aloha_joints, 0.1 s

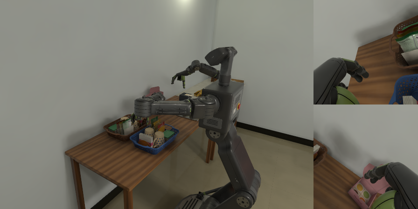R joints 85 71 -60 124 66 -83 50, 468 -287 382, 17 -1 -99, 99 0 17, 96, tips 15 -9 124, 24 102 125, 6 102 125, -10 40 66, -21 39 59. L joints 95 46 -102 122 47 -92 106, 483 203 226, 9 5 -99, -88 -46 -10, 76, tips 15 -1 125, 24 -92 125, 7 -93 125, -10 -40 66, -22 -39 60. Torso joints 464. Base. Camera -289 1166 830, 52 -78 -36, -83 -56 2
[1.658, 0.806, -1.789, 2.132, 0.815, -1.608, 1.847, 0.80, 0.015, -0.001, 0.125, 0.024, -0.092, 0.125, 0.007, -0.093, 0.125, -0.010, -0.040, 0.066, -0.022, -0.039, 0.060, 1.490, 1.233, -1.041, 2.169, 1.158, -1.452, 0.878, 1.00, 0.015, -0.009, 0.124, 0.024, 0.102, 0.125, 0.006, 0.102, 0.125, -0.010, 0.040, 0.066, -0.021, 0.039, 0.059, 0.464, 0.000, 0.000, 0.000]

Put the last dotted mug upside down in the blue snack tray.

[1.688, 0.967, -1.818, 2.204, 0.764, -1.569, 1.805, 0.79, 0.015, -0.001, 0.125, 0.024, -0.093, 0.125, 0.007, -0.093, 0.125, -0.010, -0.040, 0.066, -0.022, -0.039, 0.060, 1.489, 1.233, -1.043, 2.169, 1.156, -1.452, 0.879, 0.99, 0.015, -0.008, 0.124, 0.023, 0.102, 0.125, 0.006, 0.103, 0.125, -0.010, 0.040, 0.065, -0.021, 0.040, 0.059, 0.464, 0.000, 0.000, 0.000]
